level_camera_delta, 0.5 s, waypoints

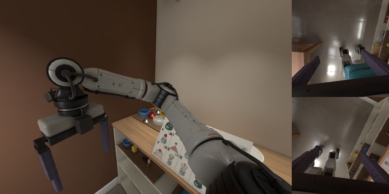R -173 277 243, 1 100 0, 54 0 84, 128. L -312 150 -88, 0 100 0, 54 0 84, 128. Base. Head -57 17. Camera 571, 0 30 96, 100 0 0

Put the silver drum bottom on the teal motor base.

R500500500 L500500500500500500500 B659484378
